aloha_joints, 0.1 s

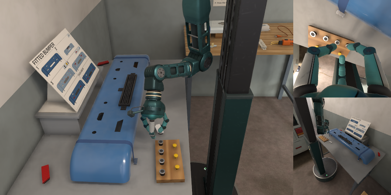R joints -43 -19 123 25 -74 139, 225 197 138, 1 -1 -100, -11 -99 0, 34, tips 0 -26 153, 22 13 153, -22 13 152. Torso joints 837. Base. Camera 168 988 845, 8 -82 -56, -100 -6 -6
[-0.755, -0.323, 2.153, 0.442, -1.292, 2.425, 0.23, 0.000, -0.026, 0.153, 0.022, 0.013, 0.153, -0.022, 0.013, 0.152, 0.837, 0.000, 0.000, 0.000]

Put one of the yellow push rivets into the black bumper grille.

[-1.014, -0.288, 2.053, 0.365, -1.163, 2.561, 0.23, 0.000, -0.026, 0.153, 0.022, 0.013, 0.153, -0.022, 0.013, 0.153, 0.837, 0.000, 0.000, -0.001]
